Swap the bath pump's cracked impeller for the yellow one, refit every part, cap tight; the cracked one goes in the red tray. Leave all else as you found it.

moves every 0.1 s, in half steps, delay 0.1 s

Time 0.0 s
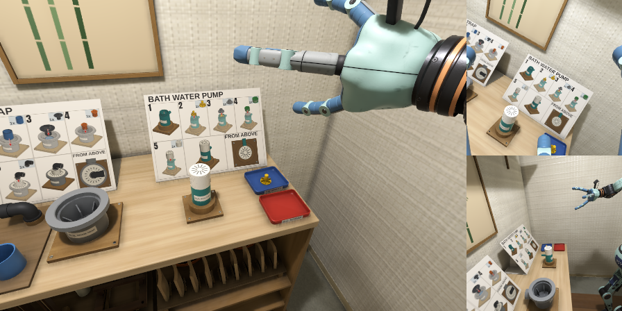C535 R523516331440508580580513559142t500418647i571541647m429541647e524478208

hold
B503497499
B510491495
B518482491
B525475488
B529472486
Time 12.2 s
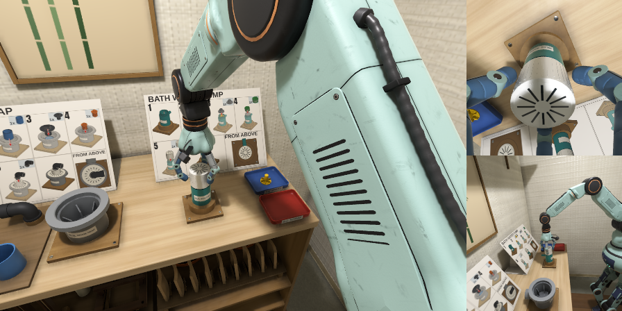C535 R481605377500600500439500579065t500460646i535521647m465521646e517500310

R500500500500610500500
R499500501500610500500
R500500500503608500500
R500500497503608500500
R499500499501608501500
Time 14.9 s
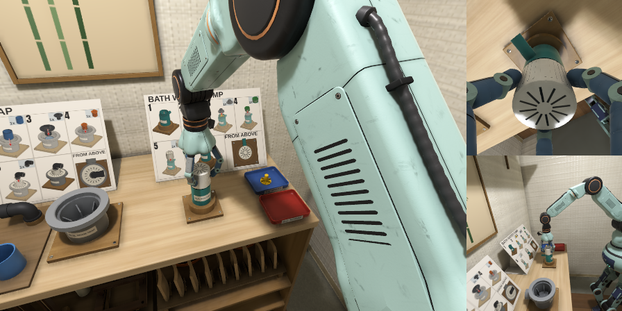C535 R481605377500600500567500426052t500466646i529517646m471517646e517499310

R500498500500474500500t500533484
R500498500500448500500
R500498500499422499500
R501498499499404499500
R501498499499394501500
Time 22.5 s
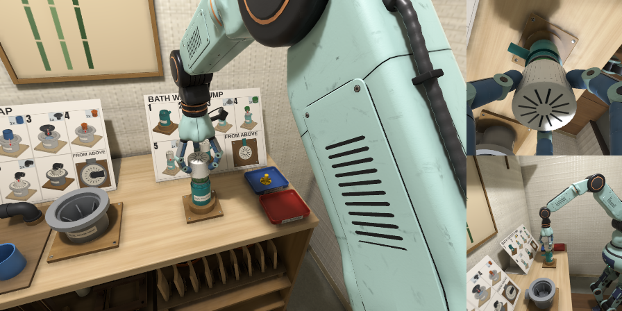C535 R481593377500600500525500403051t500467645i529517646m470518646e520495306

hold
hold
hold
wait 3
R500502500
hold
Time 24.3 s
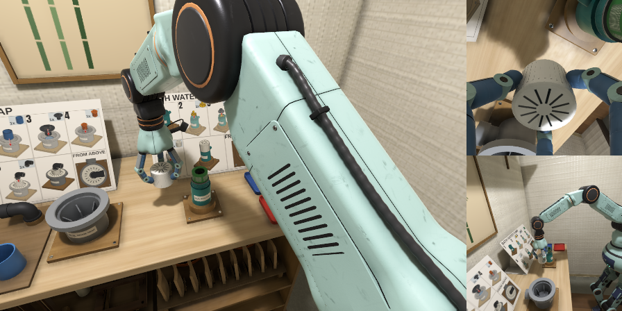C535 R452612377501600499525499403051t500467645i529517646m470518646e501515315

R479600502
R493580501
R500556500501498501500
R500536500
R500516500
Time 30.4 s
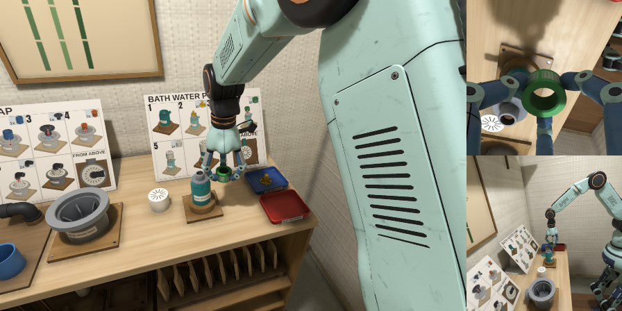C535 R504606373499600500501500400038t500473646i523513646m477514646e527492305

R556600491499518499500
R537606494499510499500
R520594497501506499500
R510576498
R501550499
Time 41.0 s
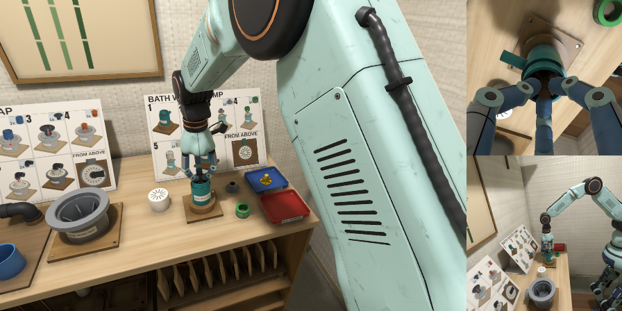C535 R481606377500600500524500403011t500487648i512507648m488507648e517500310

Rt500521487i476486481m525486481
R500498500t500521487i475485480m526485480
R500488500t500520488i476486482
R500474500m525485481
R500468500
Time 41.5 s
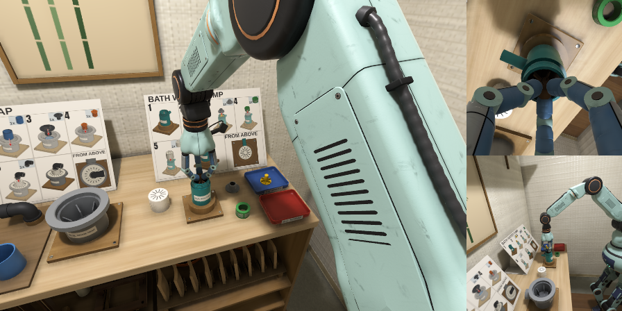C535 R481604377500600500524500403007t500489646i511506646m490506646e518499309

R501470499
R500482500
R500492500
hold
hold
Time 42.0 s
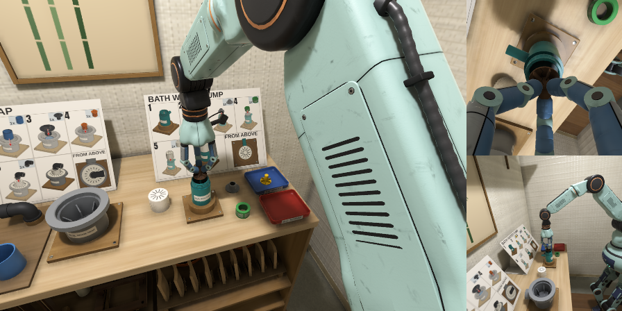C535 R481599377500600500524500403007t500489646i511505646m490506646e519497307

R531502500500508500500
R568502499500518500500
R602504499500528500500
R624508502500536500500i475487481m524484481
R634516500500540500500
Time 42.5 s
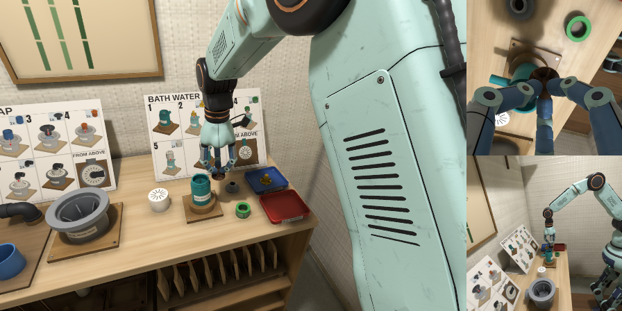C535 R502600377500600500504500400007t500489646i511506646m490506646e527493306

R633522499499538499500
R629534500499536499500
R626546500501536499500
R612566500501532499500
R598584500500528497500
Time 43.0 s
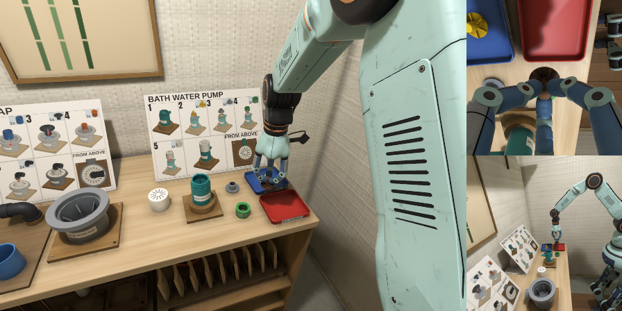C535 R537611378499600500470500405007t500489646i510506646m490506646e540493309

R564590501499518499500
R533584501500510500500
R511562500
R501538499
R499518499
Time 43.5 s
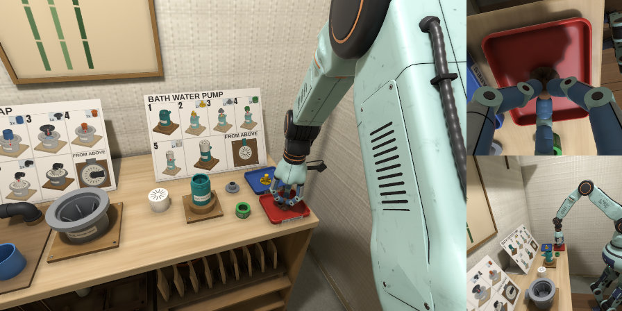C535 R546630378499600500461499408007t500489646i510506646m490506646e543502320

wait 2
R500502500t500515492i481490487m519487487
R500500500t500505498i493496497m507495497
Rt500499500i501500500m499500500
R500496500t500497500i502501500m497501500
R500474500t500495499i504502499m496502499
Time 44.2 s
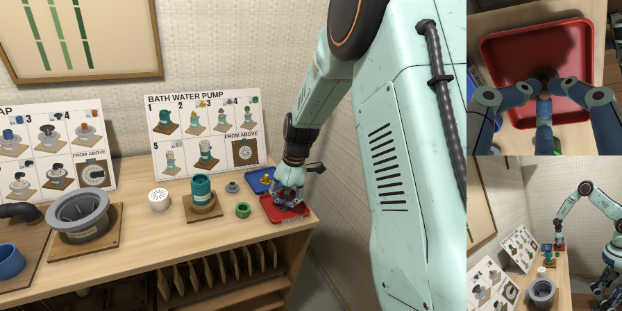C535 R546630378500600500461500408012t500486647i512507646m488507647e543502319

R497448509t500492500i506504500m494504500
R485436538501496499500
R474442572499492499500
R463464604499488499500t500499500
R457486618500488500500
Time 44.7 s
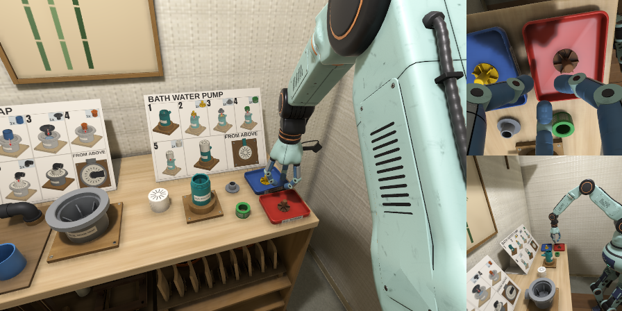C535 R541616392500600500467500406026t500479646i518510646m482511647e541503321

R464508597500490500500
R475520568501492501500
R488516533
hold
R500500500
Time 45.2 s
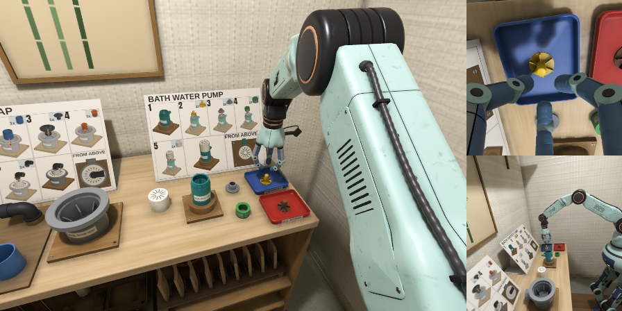C535 R535619407500600500472500404026t500479646i518510646m482511647e539515330

hold
R501504501
R501526504
R501546504
R500552503
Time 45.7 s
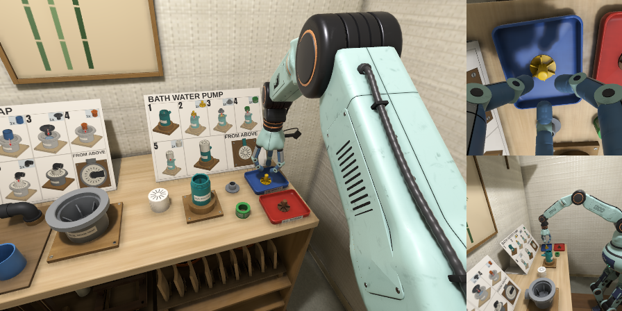C535 R535624408500600500472500404026t500479646i518510646m482511647e539518332

R500544500
R500526500
hold
hold
hold
Rt500504500i496498500m504497500
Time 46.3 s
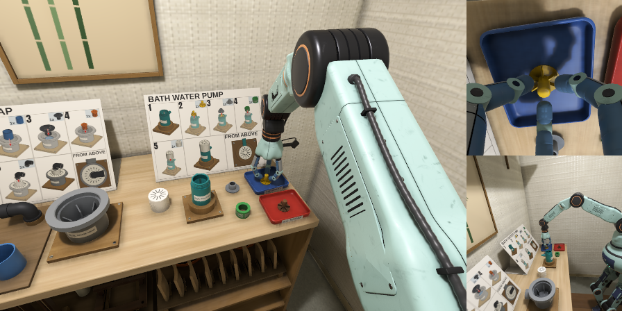C535 R535630408500600500472500404026t500479646i518510646m482511647e539521334

hold
Rt500504500i496498500m505497500
Rt500504500i496498500m505497500
Rt500504500i496498500m505497500
Rt500504500i496498500m505497500
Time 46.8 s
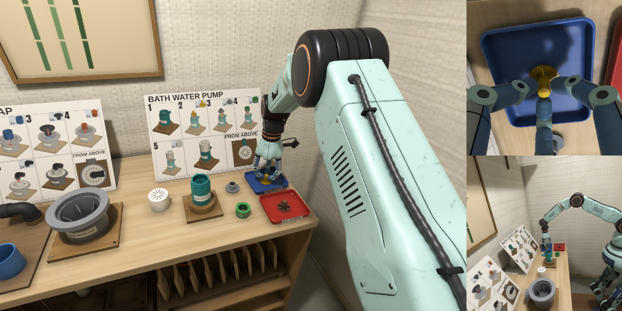C535 R535630408500600500472500404013t500485646i513508647m488507647e539521334

Rt500505500i496497500m505497500
Rt500504498i495497497m506497497
Rt500511493i485491490m516491489
Rt500518488i476486482m524486481
R500486500t500520488i474486481m525486480
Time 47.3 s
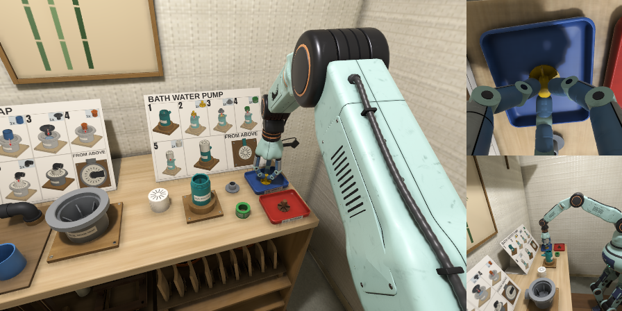C535 R535630408500600500472500404008t500487646i511506646m491505646e539521334

R500462500i475486482
R491434494500498500500t500519489
R479412487499494499500
R457406475499488499500
R432414461500480500500
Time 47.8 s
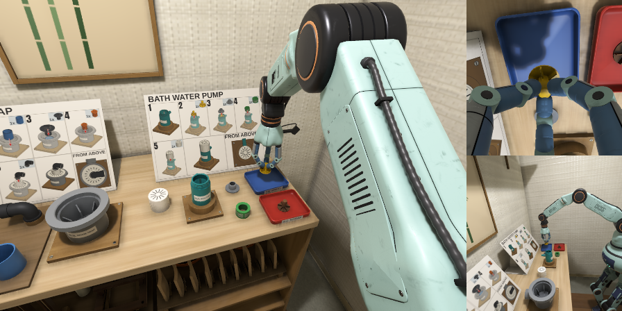C535 R530611405500600500477500403007t500488645i511506646m491505646e537511327

R415432450500474500500
R402450443497472500500
R398468442497472500500
R393480440499470501500i474487481m523485482
R392490439499470501500
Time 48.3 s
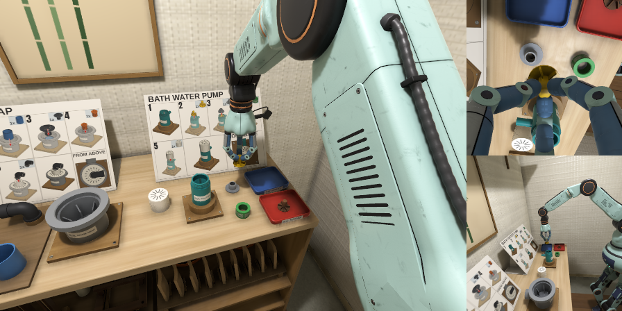C535 R503599390500600500503500400007t500488645i511506646m491505646e527499314

R396498440500470500500
R410504449500474500500
R432506461499480501500
R456504476499488501500
hold
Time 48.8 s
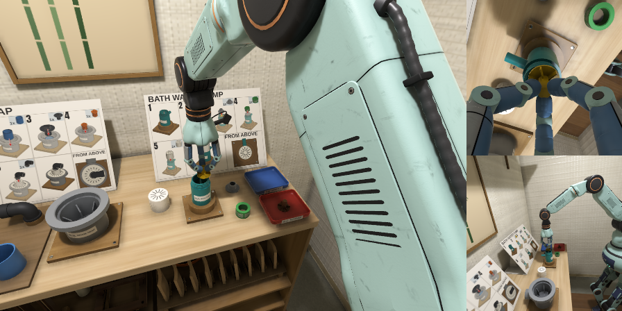C535 R482599377501600500524500403007t500488645i511506646m491505646e519497308

R497500497
hold
R500500500
R500506500
R499518499
R499524499
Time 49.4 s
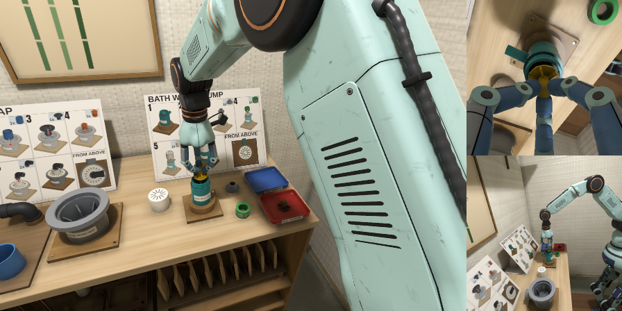C535 R481600377500600500524500403007t500488645i511506646m491505646e518498308

R497524500
R499522501
R500520500
R500516500
hold
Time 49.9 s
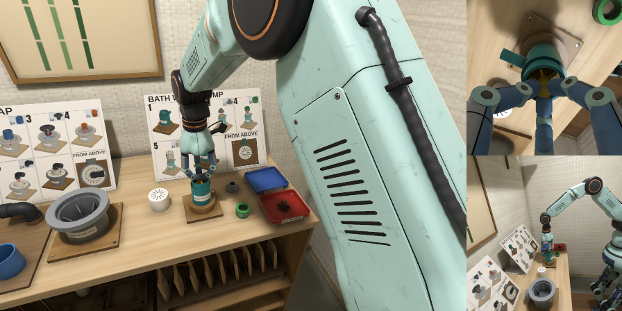C535 R481606377500600500524500403007t500488645i511506646m491505646e517500310

hold
R500504500t500510495i486493492m512492492
R500502500t500501500i499500500m501500500
Rt500498500i502501500m498501500
R500498500t500496500i503502500m497502500
R501484501t500491500i507504500m490505500
R509466508500502500500t500490500i508505500m490506500
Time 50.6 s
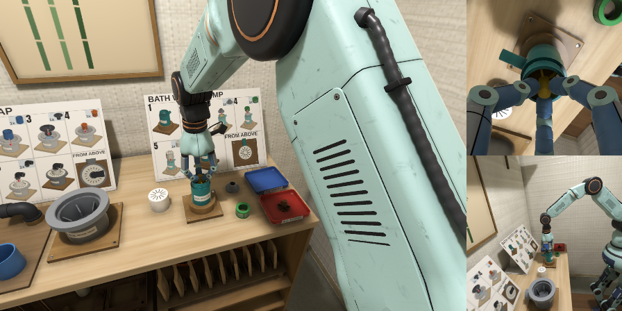C535 R481606377500600500524500403014t500484646i514507646m488507646e517499309

R534466528500512500500t500494500i505503500m493504500
R560480550500522500500
R578506569500528500500
R584534574500532500500t500501501
R573568563500528500500
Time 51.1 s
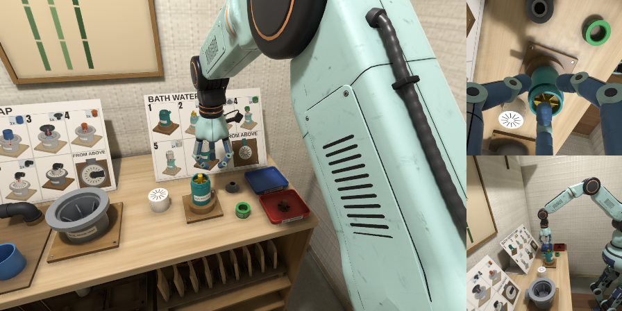C535 R495602389500600500507500400030t500476646i520511646m480511646e524503317

R554590548500520500500
R531586528501510499500
R513568513501504499500
R501536501
hold
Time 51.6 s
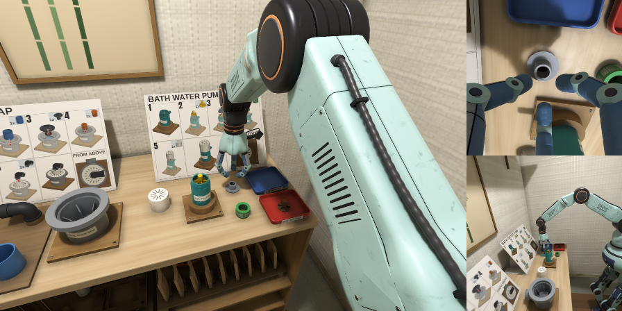C535 R506622398500600499494499400029t500477647i520511646m480511646e525514326

hold
R500500500
R500504500
R500524500
R497546500
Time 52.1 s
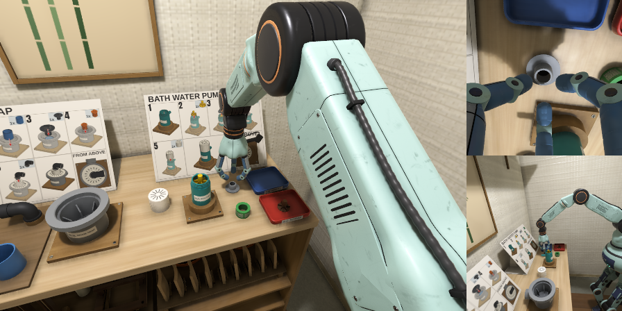C535 R505623398500600500494500400029t500477647i520511646m480511646e525515327

R497550500
R500544500
R500526500
hold
R500500500
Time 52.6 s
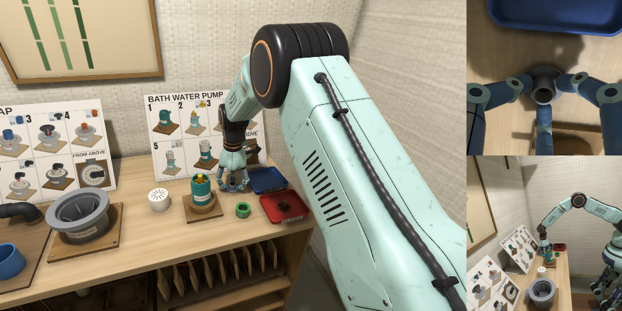C535 R505634398500600500494500400029t500477647i520511646m480511646e524520330

hold
R500500500t500506500i497498501m504498501
hold
Rt500506500i496498500m504498500
Rt500500499i499500499m505497499
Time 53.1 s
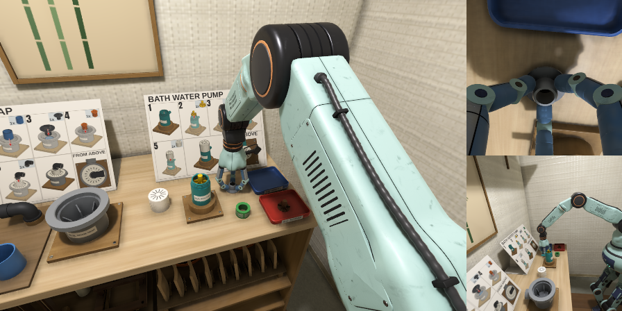C535 R505633398500600500494500400023t500481647i518510647m483510647e524519330

Rt500506497i493496497m506496497
Rt500514493i484490491m516491491
Rt500521490i476486485m523487485
Rt500516493i480488489m519489489
R500496500
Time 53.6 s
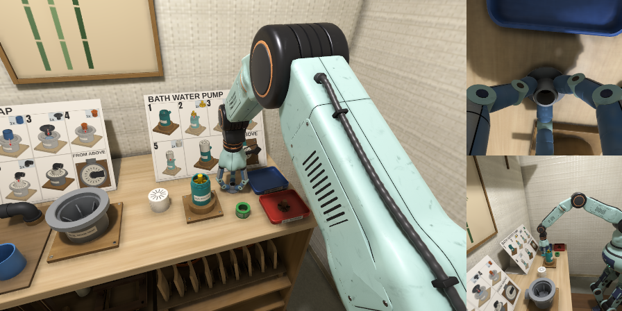C535 R505634398500600500494500400020t500483646i517510646m485510646e524520330

R500472500
R499442499
R493410493500498500500
R484388485500494500500
R467386471500488500500t500517492i479488488m519488488
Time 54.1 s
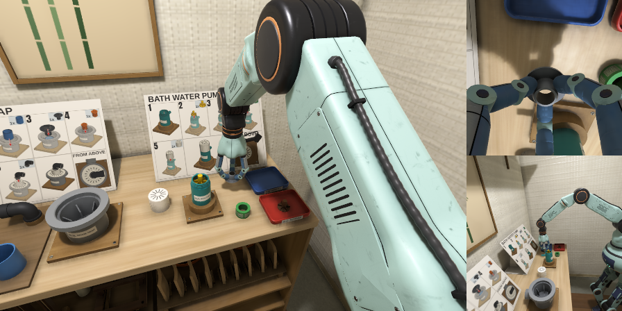C535 R503615397500600500496500400020t500483647i517509646m485509646e525509323

R447398454500480500500t500519490i477486486m522486486
R429426436499472499500t500520489i475485484m524485484
R416454426499468499500t500521488i474484482m525484482
R427484437497472500500
R446500452499480501500m525485483
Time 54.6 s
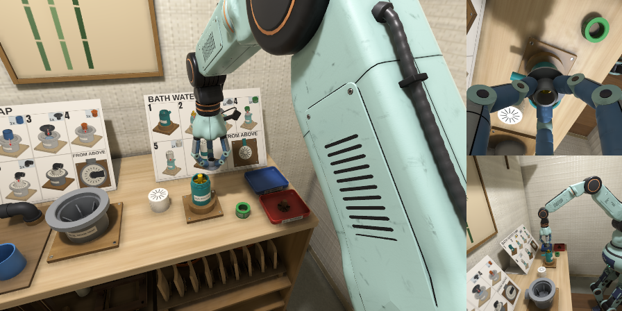C535 R485597380500600501520500402019t500483646i516509646m485509646e520498309

R473506476499490501500
R490502493
hold
R500500500
R500502500
R499512501
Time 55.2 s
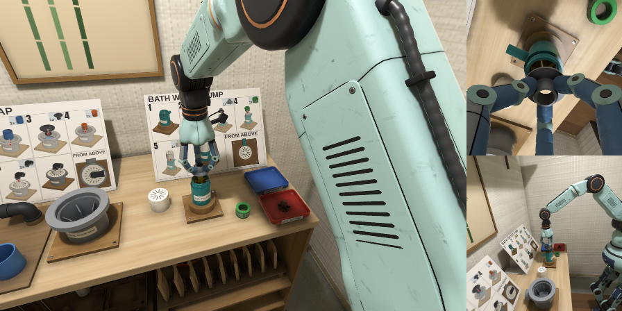C535 R481598377500600500524500403019t500484646i516509646m485509646e519497307

R497524503
R499526501
R500524500
R500522500
R500518500
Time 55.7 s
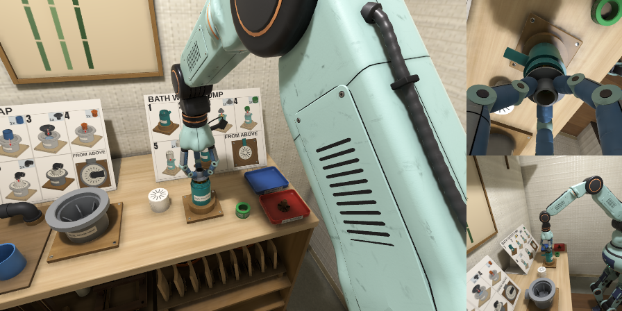C535 R481604377500600500524500403019t500484646i516509646m485509646e517499310

R500510500
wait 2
Rt500511495i486491493m513491493
R500500500t500501500i499500500m501500500
Rt500498500i502501500m498501500
R500496500t500496500i503502500m497502500
R503478500t500489499i508505499m491505499
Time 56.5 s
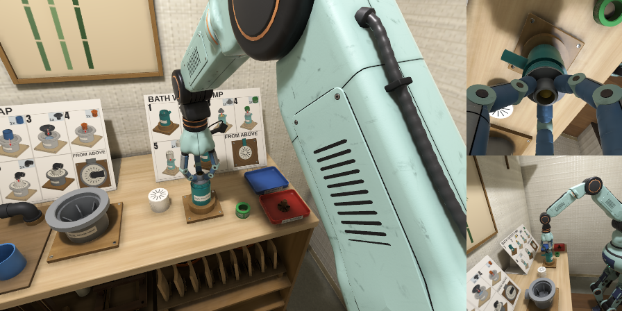C535 R481605377500600500524500403024t500481647i518511647m483510647e517500310

R510462498500502500500t500481499i515508499m485508499
R542462491500512500500t500486500i511506500m488506500
R579480485500524500500t500493501i506503501
R606508481500532500500m498501501
R614542478499534499500t500501500
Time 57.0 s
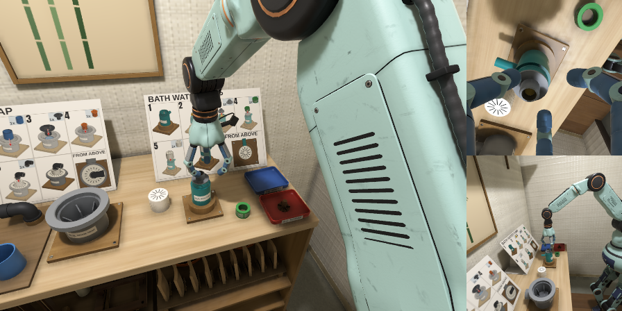C535 R493599375499600500512500401055t500464647i531518647m470517646e525492304

R596576482499528499500
R571598488500522500500
R541594493500512500500
R517572497501504499500
R504540499
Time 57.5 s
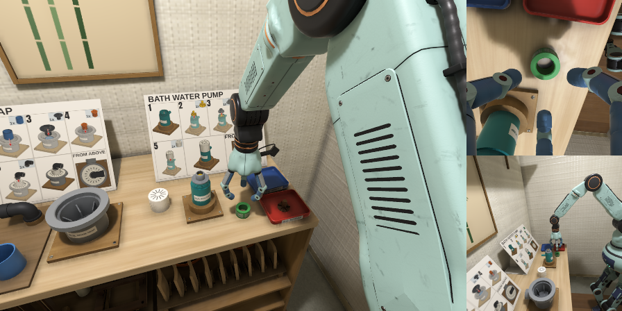C535 R513620372499600500491500400054t500465647i531517647m470518647e529497312

hold
R499500499500500500500
hold
R500502500
R499514501
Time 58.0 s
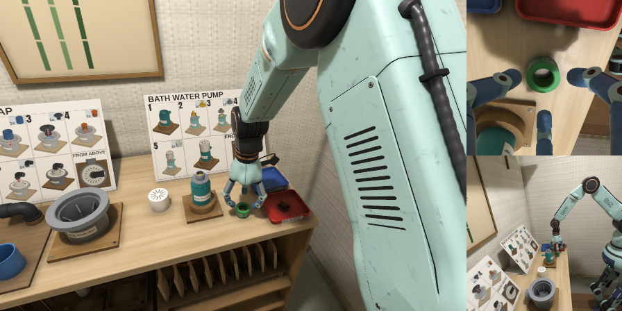C535 R514624372500600500491500400054t500465647i531517647m470518647e529498312

R497530500
R499536499
R499534499
R500532500
R500530500
